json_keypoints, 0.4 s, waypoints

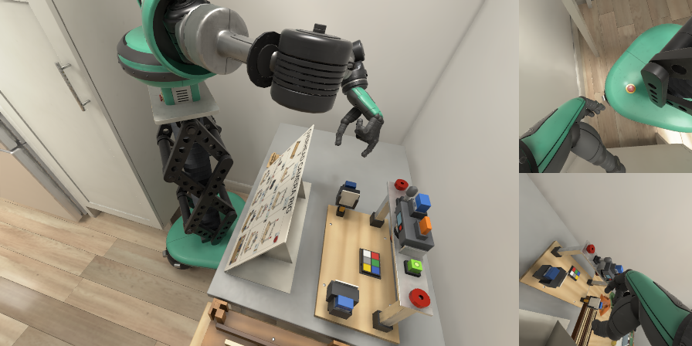R 330 -433 1107, -53 -32 -79, 58 -82 -5, 36, tips 15 12 124, 15 82 126, 6 44 74, -10 40 66, -21 39 59. L 70 271 516, -64 5 -76, -74 23 64, 96, tips 15 12 123, 21 -106 124, 4 -106 125, -13 -107 122, -28 -104 102. Base. Camera -77 -771 1484, 28 64 -72, 92 -38 3
{"right": {"points": [392.9, -394.8, 1201.5, 313.9, -410.5, 1108.4, 345.9, -455.8, 1105.4], "thumb": [15.1, 12.3, 124.4], "index": [14.7, 81.8, 125.7], "middle": [5.8, 44.0, 74.3], "ring": [-9.9, 40.0, 65.9], "little": [-21.1, 38.9, 59.3]}, "left": {"points": [147.4, 264.4, 607.7, 27.5, 283.8, 552.8, 113.1, 257.6, 479.1], "thumb": [15.1, 12.1, 123.1], "index": [21.1, -105.7, 124.2], "middle": [4.0, -106.2, 125.3], "ring": [-12.5, -106.9, 121.6], "little": [-28.2, -104.4, 102.2]}, "base": [0.0, 0.0, 0.000]}

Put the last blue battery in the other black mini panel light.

{"right": {"points": [388.9, -394.8, 1218.3, 308.1, -409.7, 1126.6, 338.8, -455.6, 1123.6], "thumb": [14.9, 12.1, 124.4], "index": [14.7, 81.9, 125.7], "middle": [5.8, 44.0, 73.8], "ring": [-9.9, 39.9, 65.9], "little": [-21.4, 39.5, 58.6]}, "left": {"points": [147.2, 264.2, 607.6, 27.3, 283.8, 552.9, 112.8, 257.4, 479.1], "thumb": [15.0, 12.0, 123.1], "index": [21.1, -105.6, 124.2], "middle": [3.9, -106.2, 125.3]}}
